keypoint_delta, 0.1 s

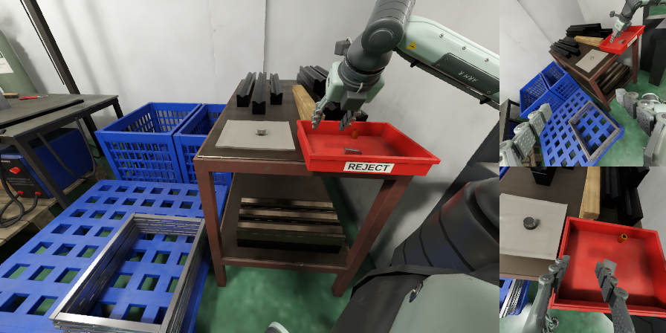R 201 178 460, 9 80 60, 99 1 -16, 53. L -312 -52 128, 36 52 77, 79 27 -55, 116. Camera 279, 0 56 83, 100 0 0

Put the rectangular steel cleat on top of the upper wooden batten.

R528501474525502503519502481
